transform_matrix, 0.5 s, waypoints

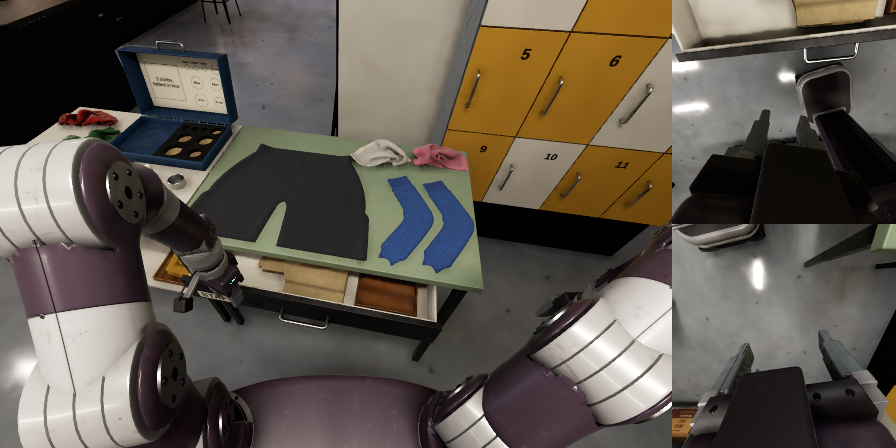R 269 -505 189, 0 0 -100, 100 0 0, 94. L 332 242 263, 1 0 -100, -46 -89 0, 40. Base. Head 0 50. Camera 17 -2 889, 64 0 -77, 0 -100 0
right matrix: -0.002 1.000 0.002 0.269 1.000 0.002 -0.001 -0.505 -0.001 0.002 -1.000 0.189; gripper: 0.094
left matrix: 0.887 -0.462 0.008 0.332 -0.462 -0.887 -0.001 0.242 0.008 -0.003 -1.000 0.263; gripper: 0.040
base: 0.000 0.000 0.000
head: 0.001 0.874

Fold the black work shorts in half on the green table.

right matrix: -0.002 1.000 0.001 0.269 1.000 0.002 -0.001 -0.505 -0.001 0.001 -1.000 0.189
left matrix: 0.887 -0.462 0.007 0.332 -0.462 -0.887 -0.001 0.242 0.007 -0.002 -1.000 0.263
base: 0.130 -0.081 0.140
